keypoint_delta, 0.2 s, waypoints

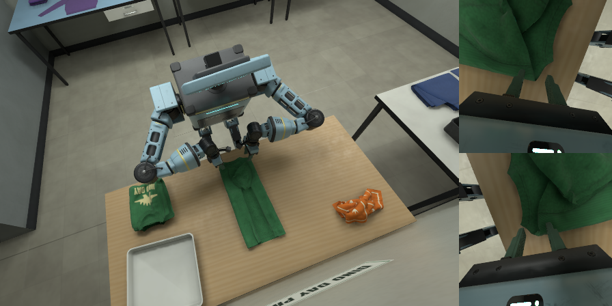R -124 1083 536, 23 97 -1, 32 -8 -94, 42. L 28 1086 586, -17 97 -15, -33 9 94, 42. Base. Camera 1131, -6 87 49, 100 7 0

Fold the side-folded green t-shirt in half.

R500500500499500500499500500 L500500500500499500500499500 B500500500
